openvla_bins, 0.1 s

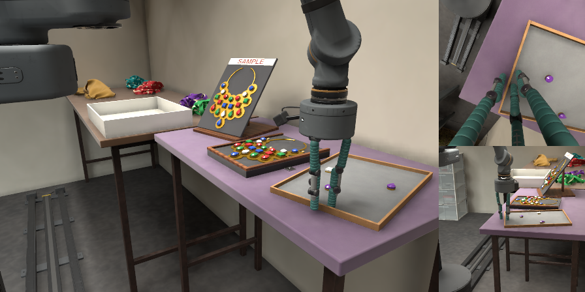R 204 108 653, 2 95 30, -24 -28 93, 28. Camera 325, -3 -95 -30

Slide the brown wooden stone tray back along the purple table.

128 122 126 128 128 128 56
